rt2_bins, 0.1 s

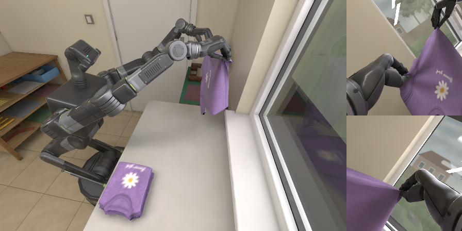R 770 51 504, 69 32 -65, 59 27 76, 0, tips 14 39 125, 21 49 125, 5 51 127, -12 46 122, -27 49 110. L 715 342 448, 58 -34 -74, -64 38 -67, 0, tips 18 -38 124, 22 -52 126, 7 -48 124, -12 -47 122, -28 -49 109. Base. Camera 666 -626 749, -12 74 -66, 99 16 1

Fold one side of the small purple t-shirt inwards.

0 128 128 128 128 128 128 255 128 128 128 128 128 128 128 128 128 128 128 128 128 128 128 128 128 128 128 128 128 255 128 128 128 128 128 128 128 128 128 128 128 128 128 128 128 128 128 128
